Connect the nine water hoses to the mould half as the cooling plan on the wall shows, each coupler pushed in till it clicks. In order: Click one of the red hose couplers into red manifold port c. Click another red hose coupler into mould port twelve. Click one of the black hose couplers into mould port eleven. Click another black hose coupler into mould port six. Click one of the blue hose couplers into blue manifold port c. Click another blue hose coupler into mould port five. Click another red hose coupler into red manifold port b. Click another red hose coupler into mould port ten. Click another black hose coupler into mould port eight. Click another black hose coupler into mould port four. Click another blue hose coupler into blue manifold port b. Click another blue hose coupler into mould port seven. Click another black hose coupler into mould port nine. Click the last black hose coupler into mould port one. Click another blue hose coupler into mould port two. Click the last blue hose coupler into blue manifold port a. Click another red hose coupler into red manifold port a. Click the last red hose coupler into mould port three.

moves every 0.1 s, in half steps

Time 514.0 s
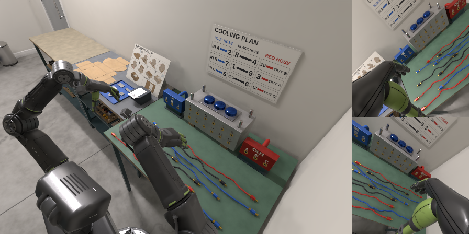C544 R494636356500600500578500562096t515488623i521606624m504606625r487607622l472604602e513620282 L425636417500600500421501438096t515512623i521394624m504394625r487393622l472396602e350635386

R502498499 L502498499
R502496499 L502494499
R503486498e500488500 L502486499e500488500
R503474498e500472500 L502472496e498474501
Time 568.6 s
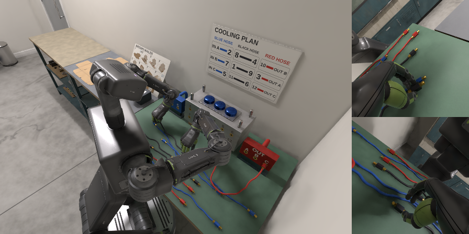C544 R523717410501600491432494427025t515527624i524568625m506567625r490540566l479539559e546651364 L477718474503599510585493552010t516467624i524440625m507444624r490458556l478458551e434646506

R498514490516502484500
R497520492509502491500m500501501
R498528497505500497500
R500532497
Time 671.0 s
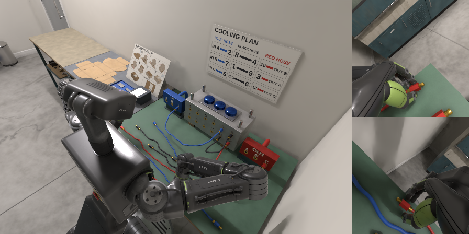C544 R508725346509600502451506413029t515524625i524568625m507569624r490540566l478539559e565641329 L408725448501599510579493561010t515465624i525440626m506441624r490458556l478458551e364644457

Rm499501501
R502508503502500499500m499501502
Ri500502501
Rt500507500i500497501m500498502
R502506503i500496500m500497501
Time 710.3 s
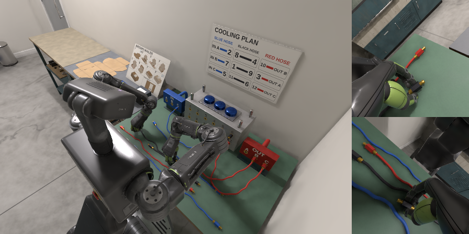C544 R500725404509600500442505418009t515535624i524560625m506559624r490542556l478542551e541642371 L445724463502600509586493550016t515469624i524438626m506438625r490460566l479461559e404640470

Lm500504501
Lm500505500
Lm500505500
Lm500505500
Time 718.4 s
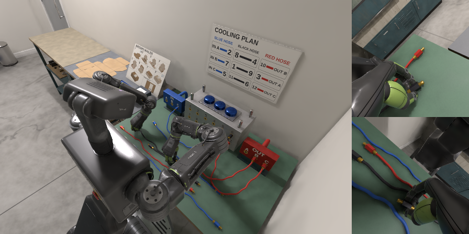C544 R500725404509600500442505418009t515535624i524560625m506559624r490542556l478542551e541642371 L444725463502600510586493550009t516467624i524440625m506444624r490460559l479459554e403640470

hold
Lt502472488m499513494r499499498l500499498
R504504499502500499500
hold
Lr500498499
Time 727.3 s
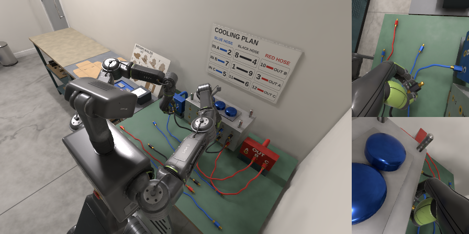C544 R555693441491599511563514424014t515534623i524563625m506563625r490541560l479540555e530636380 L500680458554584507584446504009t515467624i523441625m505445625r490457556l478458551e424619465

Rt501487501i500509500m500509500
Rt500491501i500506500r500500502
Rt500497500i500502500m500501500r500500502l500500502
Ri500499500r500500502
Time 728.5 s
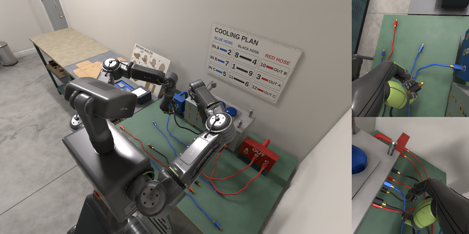C544 R544677427498599516562514423030t515524624i524569625m506569625r490541566l478539560e541618366 L501680457554584505584446502009t515467624i523441625m505445625r490457556l478458551e424619465

R452458424502504499500e514440451 L519494482501530502500
R454456425e504438451 L524494478500536500500
R474452442500504500500e497446461 L527496479500538500500
R508448477500506497500 L526498477500538500500
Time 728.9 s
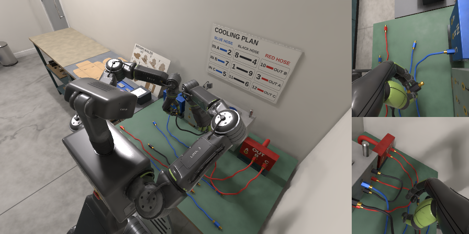C544 R537667414500598517560514421030t515524624i524569625m506569625r490541566l478539560e543604355 L506679452553585491582447479009t515467624i523441625m505445625r490457556l478458551e428619464

R531452505 L525498480500538500500
R538464520500502500500 L525500480500538500500
R533476516502502499500 L527508479500538500500
R523482506500504497500 L527524479502538499500
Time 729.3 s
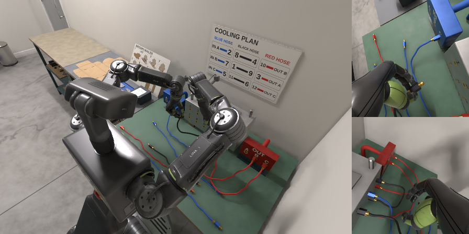C544 R544661417501598518559514420030t515524624i524569625m506569625r490541566l478539560e542603355 L511680448549585478574447459009t515467624i523441625m505445625r490457556l478458551e434620463

R512486496 L524548478502536499500
R502494496502500499500 L521570481499530498500
R500498497 L516578484499524498500
L510570490500516500500t503470488i498516494
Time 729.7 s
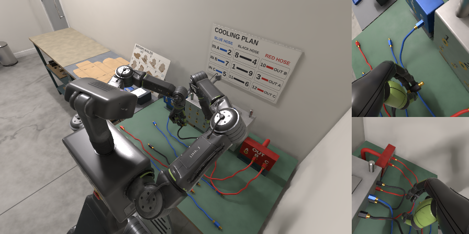C544 R546660417502598518558514420030t515524624i524569625m506569625r490541566l478539560e542602355 L516696444542585467562447442009t515467624i523441625m505445625r490457556l478458551e439628463

R499498498 L505556494500510500500e518524497
L502540496
L499522496502502499500
L499508496
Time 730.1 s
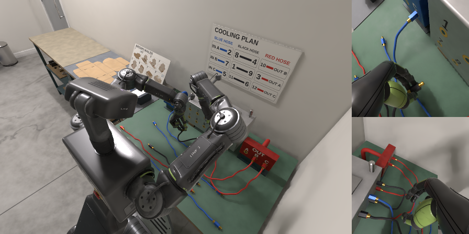C544 R546660417502598518558514420030t515524624i524569625m506569625r490541566l478539560e542602355 L516704444541585466560447440009t515467624i524441626m505445625r490457556l478458551e441632463

hold
hold
hold
L509502509498500501500
L518508519
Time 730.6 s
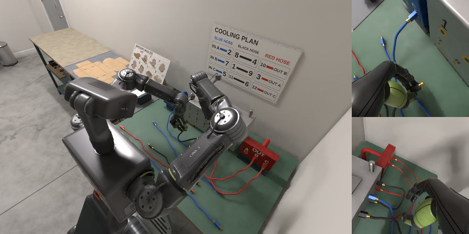C544 R546660417502598518558514420030t515524624i524569625m506569625r490541566l478539560e542602355 L517704444541585466560447440009t515467624i524441626m505445625r490457556l478458551e441632462

L526512526497500502500
L532514531
L533514533500500503500
L534512535500500503500
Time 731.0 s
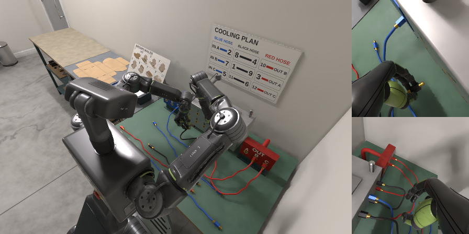C544 R546660417502598518558514420030t515524624i524569625m506569625r490541566l478539560e542602355 L524707451539585464561447441009t515467624i524441626m505445625r490457556l478458551e447636460

L532508531498500501500
L528502529
L523500526
L518500519
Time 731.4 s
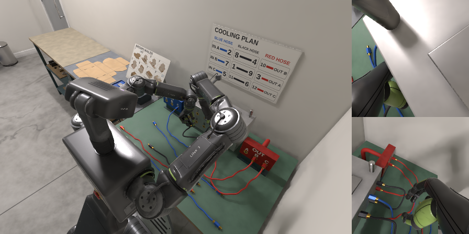C544 R546660417502598518558514420030t515524624i524569625m506569625r490541566l478539560e542602355 L530709458538585463562447442009t515467624i524442626m505445625r490457556l478458551e453639457

L514498512
L511496509
hold
hold
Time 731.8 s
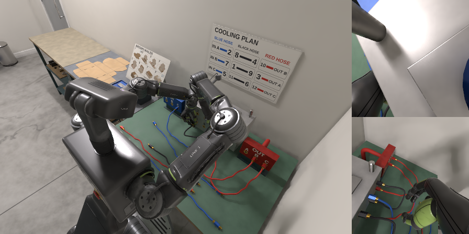C544 R546660417502598518558514420030t515524624i524569625m506569625r490541566l478539560e542602355 L533709460538585463562447442009t515467624i524441626m505444625r490457556l478458551e455640455

hold
L504500502500498500500
L509500506498496501500
L512498506497494502500
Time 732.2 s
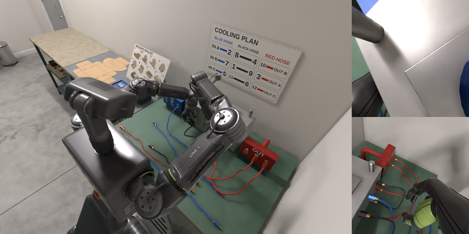C544 R546660417502598518558514420030t515524624i524569625m506569625r490541566l478539560e542602355 L533709461538585464563447443009t514467624i524442626m505444626r490457556l478458551e456640454

L511498505
L512496506500496500500
L514496510502496499500
L514496510504496495500t505470487m500516491
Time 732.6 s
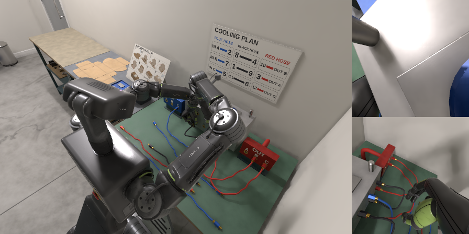C544 R545660417502598518558514420030t515524624i524569625m506569625r490541566l478539560e542602355 L534709462538585464565447445009t513466624i524441626m505443626r490457556l478458551e459641452

L515496511505498494500
L515496511507498493500
L512494511507498493500
L512494511505498497500
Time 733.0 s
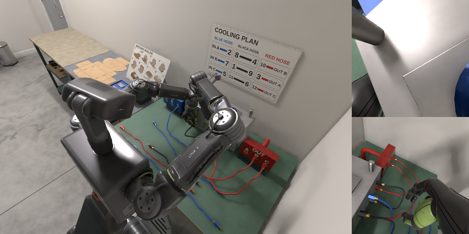C544 R545660417502598518558514420030t515524624i524569625m506569625r490541566l478539560e542602355 L535709463543584468563446444009t509466623i524441626m500443626r490457556l478458551e457641454

L510494508
L504494502502502499500
L498494497502504499500
L495496493500504500500
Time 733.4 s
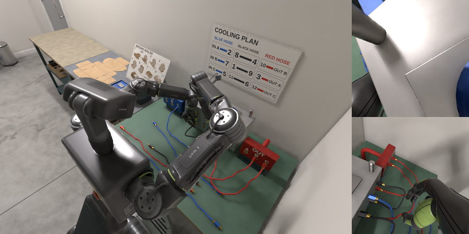C544 R546660417502598518558514420030t515524624i524569625m506569625r490541566l478539560e542602355 L535709463544584469562447443009t510466624i524441626m500443626r490457556l478458551e456640455

L495496493
L495496493
hold
hold
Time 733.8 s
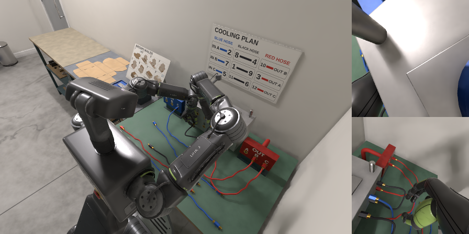C544 R546660417502598518558514420030t515524624i524569625m506569625r490541566l478539560e542602355 L535709462544584469562447442009t511466624i524441626m500444625r490457556l478458551e455640456

hold
Lt507471489m505516493
Lt506480493i498510496m505510495r500501502l500501501
Lt504496498i499498498m504497498r500502506l501501503
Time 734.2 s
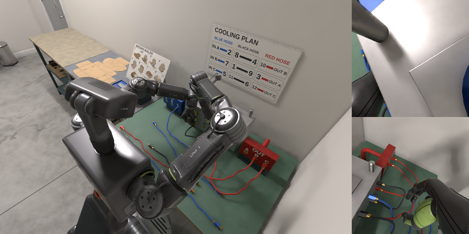C544 R546660417502598518558514420030t515524624i524569625m506569625r490541566l478539560e542602355 L534709462543584468562447442010t515466624i525440626m507443626r490458557l478459551e455640456

Lt501508500i500490500m500489499r500501506l501503506
Lt501510500m500488499r500502508l501502507
Lt501512501i499491500m500489500r500501505
Lt500506501i499497500m500495501r500501503
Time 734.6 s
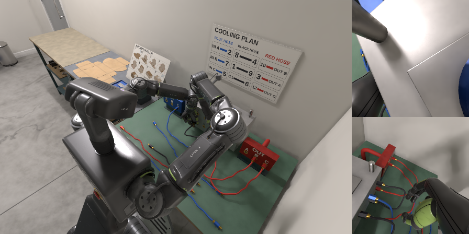C544 R546660417502598518558514420030t515524624i524569625m506569625r490541566l478539560e542602355 L535709462543584468562447442029t515475624i524431626m506431625r490460565l479461558e455640455

Lt500501500m500499500r500500501l500500501
L496494498i500501500m500501500r500500501
L493482493502498499500
L486468488503496498500m500501500
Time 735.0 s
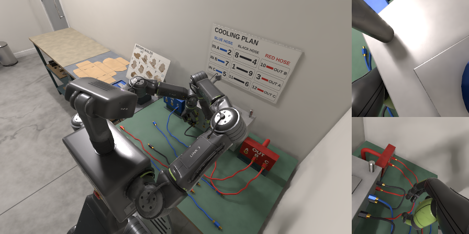C544 R546660417502598518558514420030t515524624i524569625m506569625r490541566l478539560e542602355 L534707461544584469562447442031t515476624i523430625m506430625r490460566l479461559e454639456

L477454484504492499500
L471446483504486502500
L463434482502480503500
L456428479503476505500
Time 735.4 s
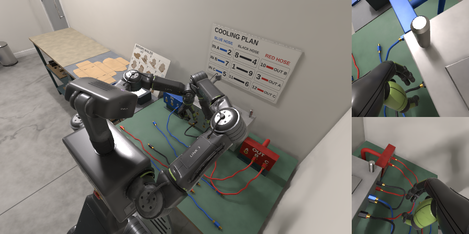C544 R546660417502598518558514420030t515524624i524569625m506569625r490541566l478539560e542602355 L527695458546586477569449449031t515476624i523430625m506431625r490460566l479461559e449631459

L455428481502474506500
L459436483500474507500e480456499
L464446486500476507500
L470456489499480506500
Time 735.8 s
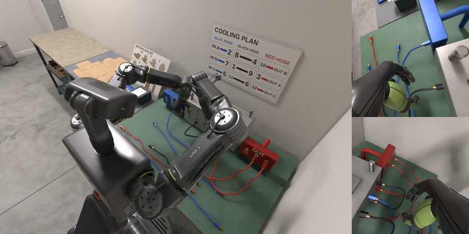C544 R546660417502598518558514420030t515524624i524569625m506569625r490541566l478539560e542602355 L520683456546588486579452461031t515476624i523430625m506431625r490460566l479461559e443621459

L477466492499484506500
L482476495500488503500
L490486497
hold
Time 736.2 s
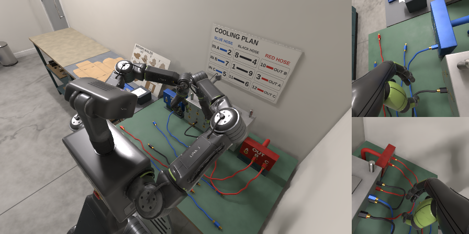C544 R546660417502598518558514420030t515524624i524569625m506569625r490541566l478539560e542602355 L516679455546588490583454468031t515476624i523430625m506431625r490460566l479461559e441619459

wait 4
L498500497
hold
hold
hold
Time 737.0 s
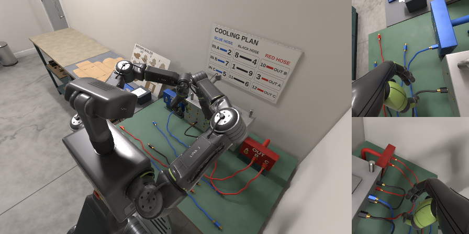C544 R546660417502598518558514420030t515524624i524569625m506569625r490541566l478539560e542602355 L516679455545588490583454468031t515476624i523430625m506431625r490460566l479461559e441619459

B501500504
B502499516
B504498533
B507497549
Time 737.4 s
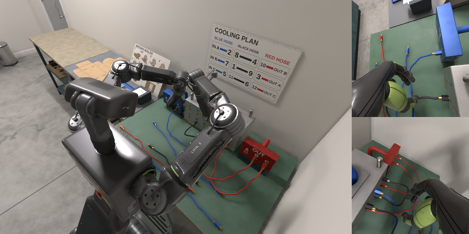C544 R542660424501598519563514424030t515524624i524569625m506569625r490541566l478539560e542602360 L510679460546589493585454474031t515476624i523430625m506431625r490460566l479461559e437619460

B508497560
B509496565
B509496565
B508497561
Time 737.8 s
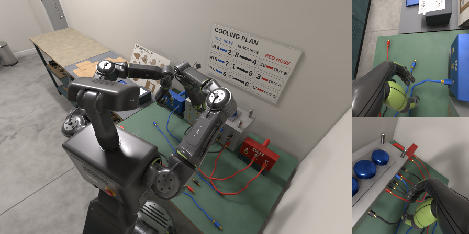C544 R529660444497598518577514437030t515524624i524569625m506569625r490541566l478539560e541602380 L490679473547588502588454490031t515476624i523430625m506431625r490460566l479461559e419619459

B507498551
B505498536
B503499519
hold
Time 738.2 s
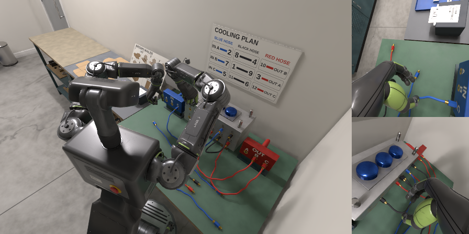C544 R521660453496598518582514445030t515524624i524569625m506569625r490541566l478539560e539602393 L480679478546588506589454498031t515476624i523430625m506431625r490460566l479461559e408619456

hold
hold
hold
L499498498
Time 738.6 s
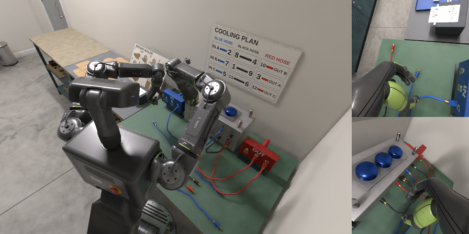C544 R521660453496598518582514445030t515524624i524569625m506569625r490541566l478539560e539602393 L480679478546588506589454498031t515476624i523430625m506431625r490460566l479461559e408619456

hold
hold
hold
L497514495501494504500
L494532492501490512500
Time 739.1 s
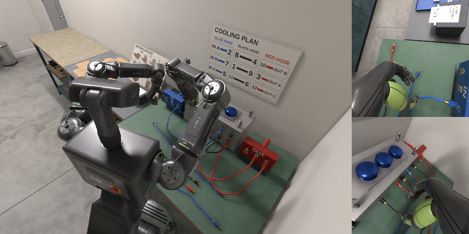C544 R521660453496598518582514445030t515524624i524569625m506569625r490541566l478539560e539602393 L479680478545589507589455500031t515476624i523430625m506431625r490460566l479461559e409619457

L492548489500484517500
L489558488498480521500
L489566488497478524500
L488570486497478524500
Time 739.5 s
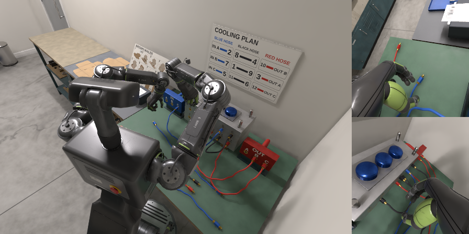C544 R521660453496598518582514445030t515524624i524569625m506569625r490541566l478539560e539602393 L477691476532594510594467511031t515476624i523430625m506431625r490460566l479461559e416625457

L488570486497476524500
L486568488494476523500
L488562489495480521500
L491552491497484517500
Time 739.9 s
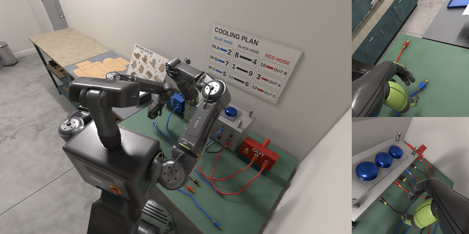C544 R521660453496598518582514445030t515524624i524569625m506569625r490541566l478539560e539602393 L474708474512599511594485530031t515476624i523430625m506431625r490460566l479461559e425634456

L493538493496488512500
L494524495497492510500
L495512496
hold
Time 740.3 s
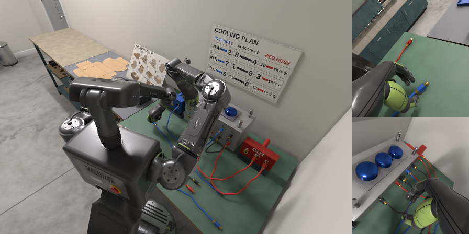C544 R521660453496598518582514445030t515524624i524569625m506569625r490541566l478539560e539602393 L472714473504599509593493536031t515476624i523430625m506431625r490460566l479461559e429640455

hold
L499496498500498500500
hold
hold
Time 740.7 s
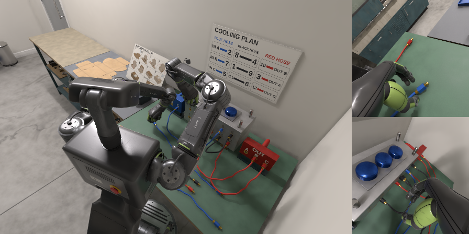C544 R521660453496598518582514445030t515524624i524569625m506569625r490541566l478539560e539602393 L472714473504599509593493537031t515476624i523430625m506431625r490460566l479461559e429640455

L493512500
L488526501
L491536501500498500500
L497538500
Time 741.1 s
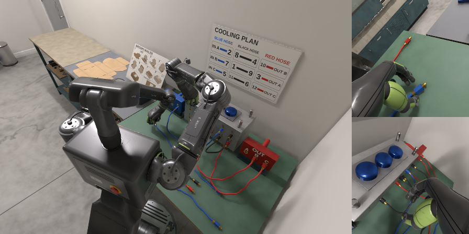C544 R521660453496598518582514445030t515524624i524569625m506569625r490541566l478539560e539602393 L471719474503600509593493537031t515476624i523430625m506431625r490460566l479461559e429643455

L499532498
L498524497
hold
L499506498
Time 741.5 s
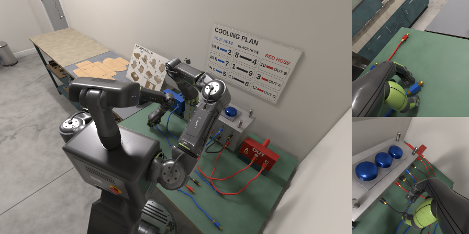C544 R521660453496598518582514445030t515524624i524569625m506569625r490541566l478539560e539602393 L471724474503600509592494538030t515476624i523431625m506431624r490460566l479461559e430646455

Lm500499501
hold
Lt500496500i500504500m500503501
hold
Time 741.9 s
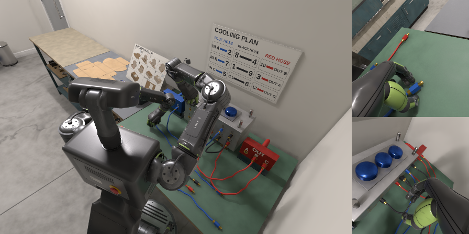C544 R521660453496598518582514445030t515524624i524569625m506569625r490541566l478539560e539602393 L471724474503600509592494538027t516474624i523432625m506432624r490460566l479461559e430646455

L500506497500500497500i500504500
L502506499t499496500i500505500m500503501
Lm500503501
Lt500497500i500505500m500504501
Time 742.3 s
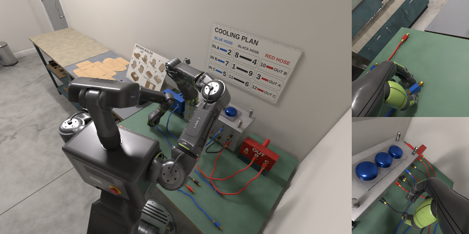C544 R521660453496598518582514445030t515524624i524569625m506569625r490541566l478539560e539602393 L471724474503600509592494538019t515470624i524436626m506436625r490460566l479461559e430646455

Lt500496500i500505500m500504501
Lt500501500i500503500m500504501
Li500501499m500504500
L502508499i500500499m500505500
